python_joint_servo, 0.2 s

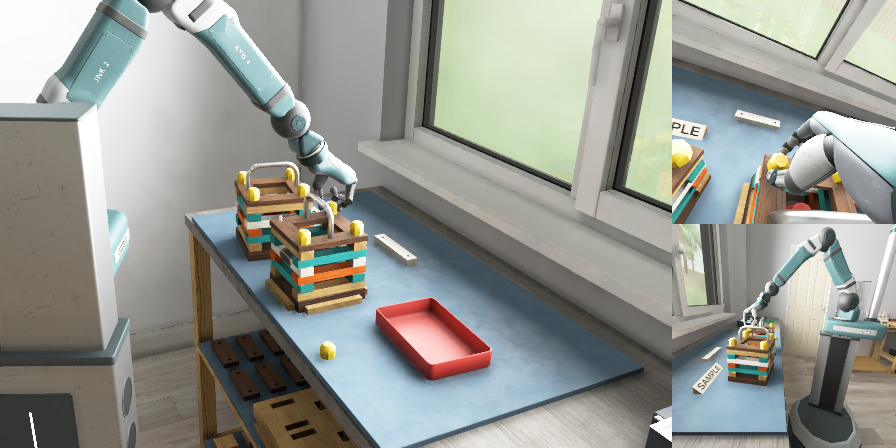R joints 65 27 114 5 29, 323 -487 175, 27 12 -96, 4 -99 -11, 11, tips 15 28 124, 16 64 125, 7 44 73. Torso joints 663. Base. Camera -1079 -396 714, 92 -7 -38, -6 -100 3
arm.servo_j([1.129, 0.468, 1.986, 0.094, 0.512])
arm.gripper.move(0.011)
arm.move_thumb(0.015, 0.028, 0.124)
arm.move_index(0.016, 0.064, 0.125)
arm.move_middle(0.007, 0.044, 0.073)
torso.move(0.663)
base.move(0.000, 0.000, 0.000)

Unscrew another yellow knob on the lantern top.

arm.servo_j([1.106, 0.492, 1.902, 0.208, 0.114])
arm.gripper.move(0.000)
arm.move_thumb(0.020, 0.068, 0.105)
arm.move_index(0.022, 0.028, 0.105)
arm.move_middle(0.007, 0.044, 0.070)
